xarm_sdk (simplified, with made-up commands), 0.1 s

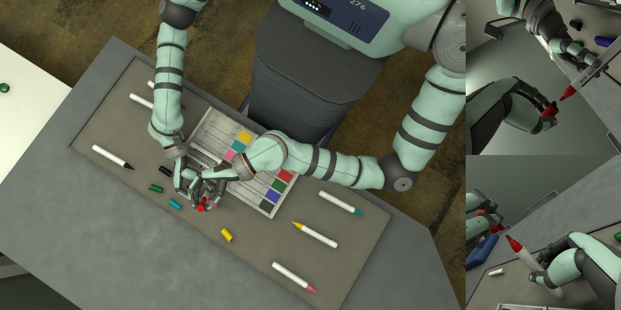R 518 -47 892, -3 99 -16, 94 -2 -33, 10, tips 13 25 105, 18 49 105, 4 48 106. L 545 -30 983, 92 16 -35, -20 98 -9, 12, tips 12 -27 104, 18 -51 105, 3 -52 105. Base. Camera 560 63 1893, -16 -10 -98, -54 84 0
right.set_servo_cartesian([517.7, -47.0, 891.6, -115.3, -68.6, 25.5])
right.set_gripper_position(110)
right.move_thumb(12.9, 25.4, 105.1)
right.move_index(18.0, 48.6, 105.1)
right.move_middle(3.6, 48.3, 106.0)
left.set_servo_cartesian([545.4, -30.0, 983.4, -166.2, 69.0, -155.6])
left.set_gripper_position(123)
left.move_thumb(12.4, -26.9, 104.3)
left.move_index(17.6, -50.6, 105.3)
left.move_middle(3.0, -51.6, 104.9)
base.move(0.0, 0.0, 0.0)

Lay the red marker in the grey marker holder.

right.set_servo_cartesian([515.8, -48.2, 885.9, -115.4, -68.7, 25.5])
right.set_gripper_position(0)
right.move_thumb(13.5, 40.8, 100.3)
right.move_index(17.0, 41.3, 102.5)
right.move_middle(3.9, 42.2, 103.5)
left.set_servo_cartesian([542.4, -35.4, 969.5, -169.4, 67.9, -158.6])
left.set_gripper_position(0)
left.move_thumb(13.8, -39.5, 100.5)
left.move_index(17.1, -41.7, 102.4)
left.move_middle(3.2, -48.5, 103.6)
base.move(-0.1, 0.0, 0.0)
